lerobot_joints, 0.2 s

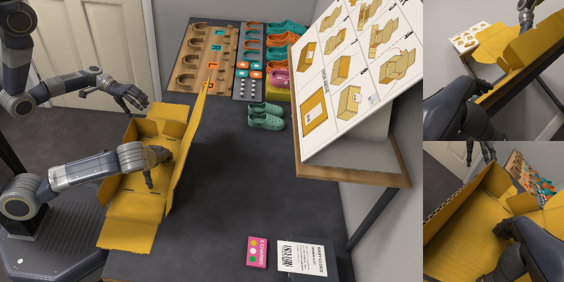R joints 9 39 -27 70 51 -88 -68, 527 -45 796, 7 1 -100, 5 100 1, 86, tips 15 -4 124, 21 97 125, 4 97 125, -12 98 122, -27 98 105. L joints 45 -16 10 93 88 -82 -103, 374 260 761, 65 -34 -68, -61 32 -73, 96, tips 15 12 123, 21 -105 125, 4 -106 125, -12 -107 122, -28 -104 103. Torso joints 531. Base. Camera 760 -646 1618, -6 68 -73, 99 12 2
{"right_j1.pos": 9.4, "right_j2.pos": 39.0, "right_j3.pos": -26.6, "right_j4.pos": 69.6, "right_j5.pos": 51.0, "right_j6.pos": -87.7, "right_j7.pos": -68.1, "right_grip.pos": 89, "right_thumb_x.pos": 14.8, "right_thumb_y.pos": -3.7, "right_thumb_z.pos": 124.4, "right_index_x.pos": 21.2, "right_index_y.pos": 97.4, "right_index_z.pos": 124.9, "right_middle_x.pos": 3.9, "right_middle_y.pos": 96.9, "right_middle_z.pos": 125.4, "right_ring_x.pos": -12.5, "right_ring_y.pos": 98.5, "right_ring_z.pos": 121.9, "right_little_x.pos": -27.5, "right_little_y.pos": 97.6, "right_little_z.pos": 105.4, "left_j1.pos": 44.8, "left_j2.pos": -16.4, "left_j3.pos": 10.3, "left_j4.pos": 92.9, "left_j5.pos": 88.5, "left_j6.pos": -81.7, "left_j7.pos": -102.7, "left_grip.pos": 100, "left_thumb_x.pos": 14.9, "left_thumb_y.pos": 12.2, "left_thumb_z.pos": 123.0, "left_index_x.pos": 21.3, "left_index_y.pos": -104.6, "left_index_z.pos": 124.6, "left_middle_x.pos": 4.1, "left_middle_y.pos": -106.1, "left_middle_z.pos": 125.4, "left_ring_x.pos": -12.5, "left_ring_y.pos": -107.3, "left_ring_z.pos": 121.7, "left_little_x.pos": -27.7, "left_little_y.pos": -103.7, "left_little_z.pos": 102.6, "t1.pos": 531.2, "forward.pos": 0.0, "left.pos": 0.0, "turn_left.pos": 0.0}

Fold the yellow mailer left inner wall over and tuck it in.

{"right_j1.pos": 9.1, "right_j2.pos": 38.9, "right_j3.pos": -27.2, "right_j4.pos": 68.2, "right_j5.pos": 49.7, "right_j6.pos": -87.4, "right_j7.pos": -68.0, "right_grip.pos": 88, "right_thumb_x.pos": 14.9, "right_thumb_y.pos": -4.9, "right_thumb_z.pos": 124.2, "right_index_x.pos": 21.1, "right_index_y.pos": 96.6, "right_index_z.pos": 124.6, "right_middle_x.pos": 3.1, "right_middle_y.pos": 91.5, "right_middle_z.pos": 127.2, "right_ring_x.pos": -12.5, "right_ring_y.pos": 98.3, "right_ring_z.pos": 121.9, "right_little_x.pos": -27.4, "right_little_y.pos": 97.7, "right_little_z.pos": 105.3, "left_j1.pos": 48.0, "left_j2.pos": -19.9, "left_j3.pos": 7.3, "left_j4.pos": 85.5, "left_j5.pos": 98.6, "left_j6.pos": -76.1, "left_j7.pos": -115.1, "left_grip.pos": 100, "left_thumb_x.pos": 15.0, "left_thumb_y.pos": 11.9, "left_thumb_z.pos": 123.4, "left_index_x.pos": 21.3, "left_index_y.pos": -106.1, "left_index_z.pos": 124.4, "left_middle_x.pos": 4.2, "left_middle_y.pos": -106.0, "left_middle_z.pos": 125.2, "left_ring_x.pos": -12.4, "left_ring_y.pos": -107.2, "left_ring_z.pos": 121.8, "left_little_x.pos": -27.7, "left_little_y.pos": -104.1, "left_little_z.pos": 102.6, "t1.pos": 530.6, "forward.pos": 0.0, "left.pos": 0.0, "turn_left.pos": 0.0}
